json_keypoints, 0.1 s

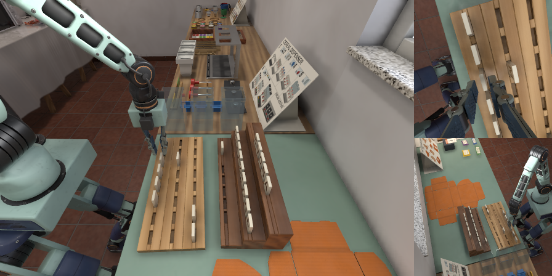R 329 165 93, 1 0 -100, 100 7 1, 22. Base. Camera 518 -292 580, -3 72 -69, 100 3 -2
{"arm": {"points": [328.5, 165.0, 212.7, 308.3, 163.9, 92.6, 350.1, 166.7, 92.8]}, "base": [0.0, 0.0, 0.000]}

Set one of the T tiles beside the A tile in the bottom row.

{"arm": {"points": [328.9, 166.0, 191.7, 308.5, 164.8, 71.6, 350.3, 167.7, 71.8]}, "base": [-0.2, 0.2, 0.000]}
